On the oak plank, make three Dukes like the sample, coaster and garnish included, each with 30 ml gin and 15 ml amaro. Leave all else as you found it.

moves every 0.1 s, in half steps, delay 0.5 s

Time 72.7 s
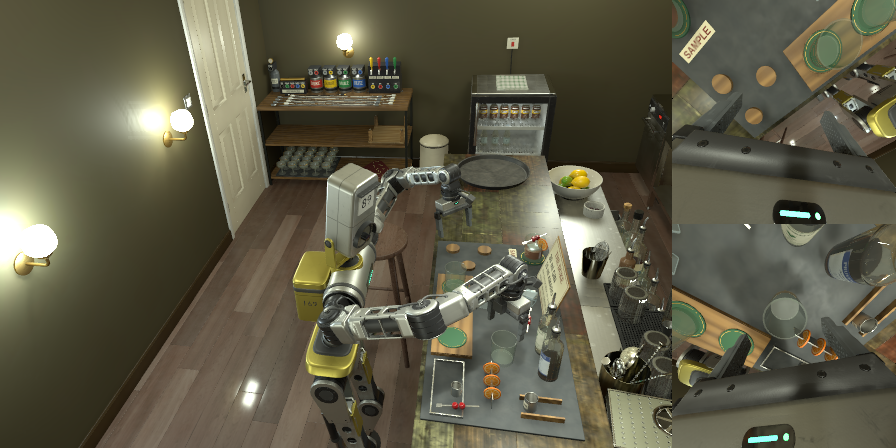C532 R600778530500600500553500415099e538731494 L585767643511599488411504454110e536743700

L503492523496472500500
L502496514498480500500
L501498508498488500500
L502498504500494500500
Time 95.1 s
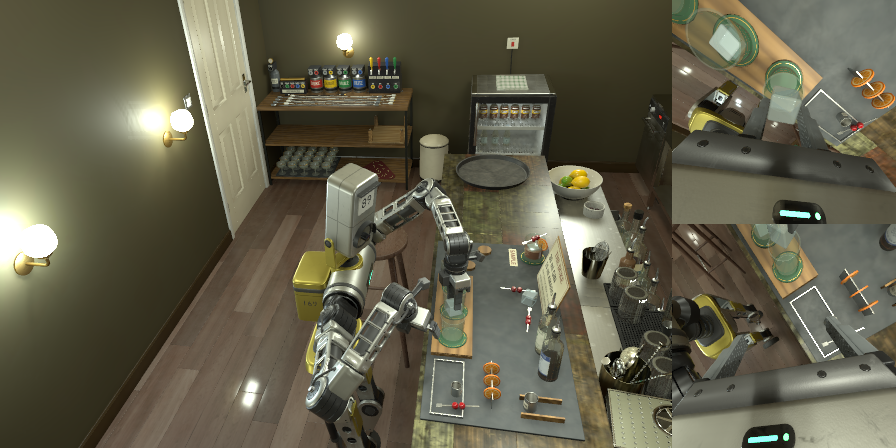C532 R534758515527587541584500445110e474752454 L567772551500600500521500402039e559716623

L500536500e504506497
L500530500
L500520500
L500510502
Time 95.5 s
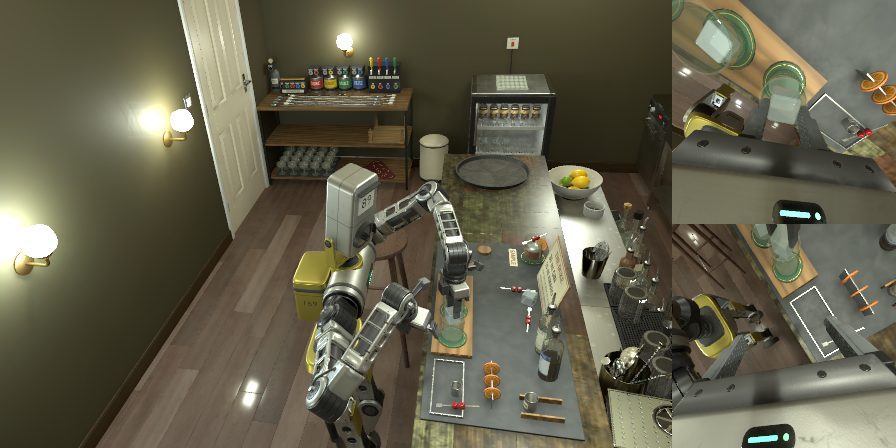C532 R534758515527587541584500445110e474752454 L567780551500600500521500402039e561719623

L500506500
L500502500
L500500500500500500510
hold
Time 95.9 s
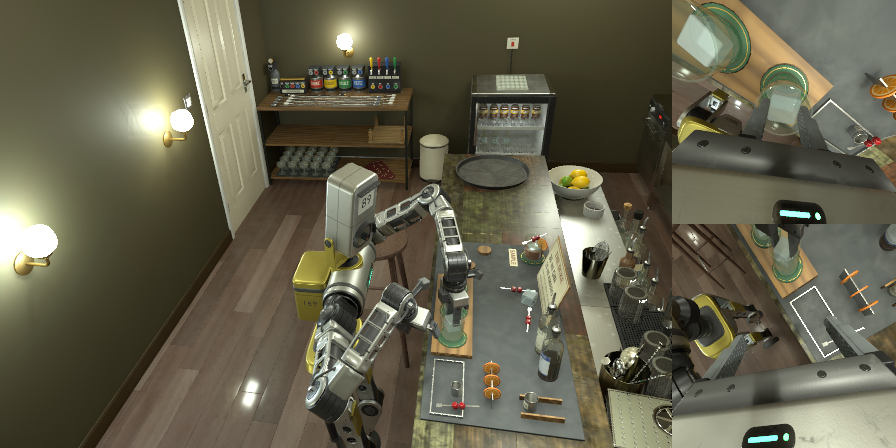C532 R534758515527587541584500445110e474752454 L567788551500600500520500402039e563721623

hold
L500498500500500500497
hold
hold
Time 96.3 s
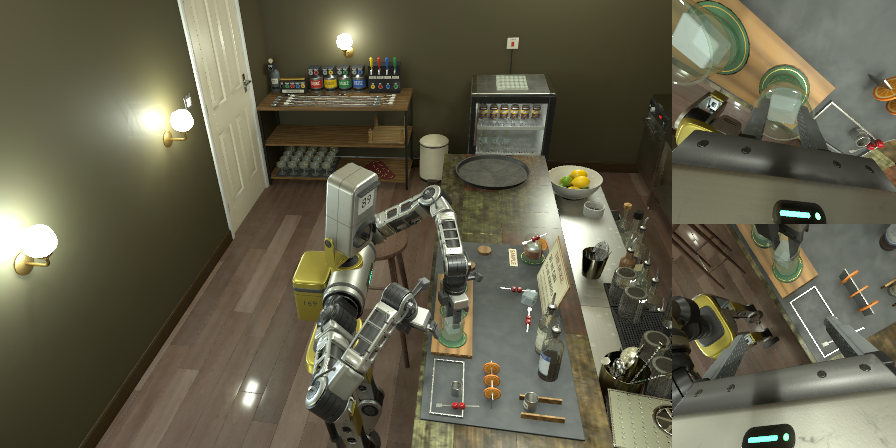C532 R534758515527587541584500445110e474752454 L567790552500600500521500402039e563722622

hold
hold
hold
L500480500500500500497
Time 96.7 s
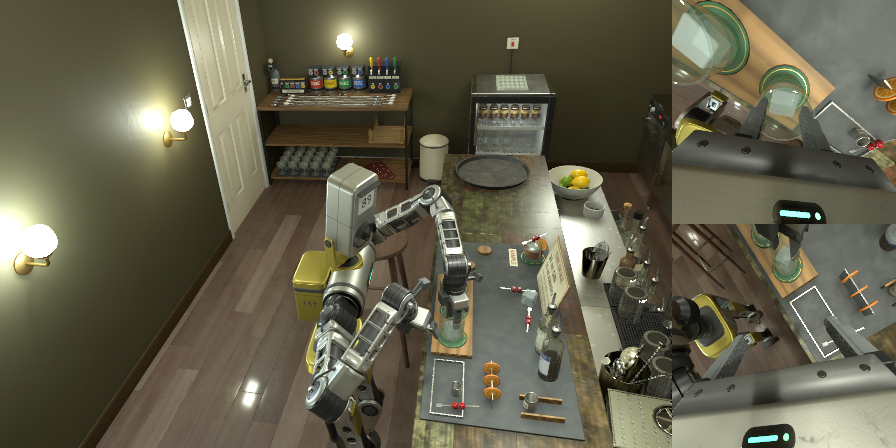C532 R534758515527587541584500445110e474752454 L567790552500600500521500402041e563722623

L500460500
L500446500
L506444503500502500500
L534454518500512500500
L564470536500524498508e506502533
L587494549498530496500e515514540
